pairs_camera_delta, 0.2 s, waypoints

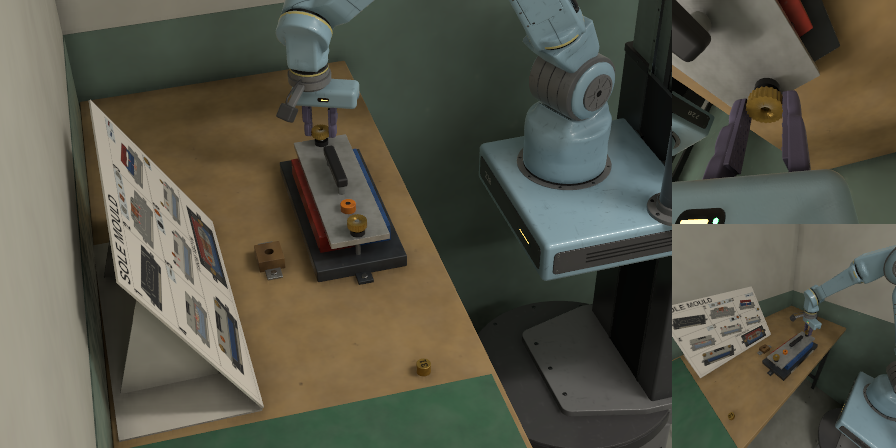R -39 -159 1855, 3 78 62, -99 -8 15, 28. Base. Camera 1106, -4 -79 -62

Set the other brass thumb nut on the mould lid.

position x=+5 y=-3 z=+3 rotation rx=+0.3 ry=+23.2 rz=+17.8 grip=-28 | base forward=+0 left=+0 turn_left=+0.0
